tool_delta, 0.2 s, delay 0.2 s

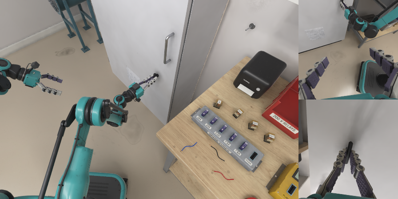R 12 857 666, 75 1 67, -67 0 75, 11. L -474 746 527, 75 66 4, 35 -36 -87, 116. Camera 1577, -1 86 51, 100 1 0

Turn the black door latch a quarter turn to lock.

R499501517501499447490 L500499499
